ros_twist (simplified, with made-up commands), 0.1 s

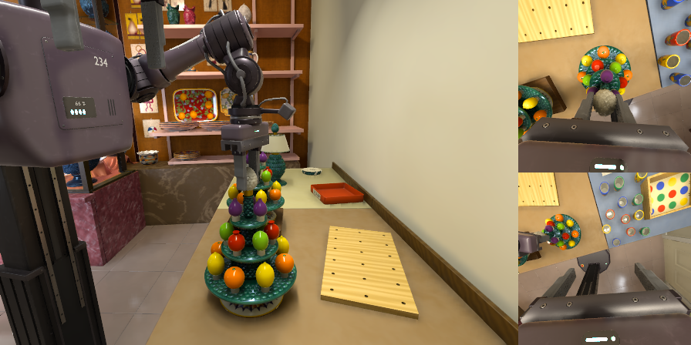R 393 -206 1352, 0 0 -100, 0 -100 0, 110. L 454 43 1137, 0 0 -100, -27 -96 0, 38. Base. Camera 603 -459 1290, -23 94 -25, 97 24 -2

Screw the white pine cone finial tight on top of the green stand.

right_twist: {linear: {x: 0.003, y: 0.002, z: -0.001}, angular: {x: 0.00, y: 0.00, z: 0.00}}
right_gripper: {position: 0.110}
left_twist: {linear: {x: -0.001, y: 0.001, z: 0.000}, angular: {x: -0.08, y: -0.06, z: 0.00}}
left_gripper: {position: 0.029}
cmd_vel: {linear: {x: 0.000, y: 0.000}, angular: {z: 0.00}}
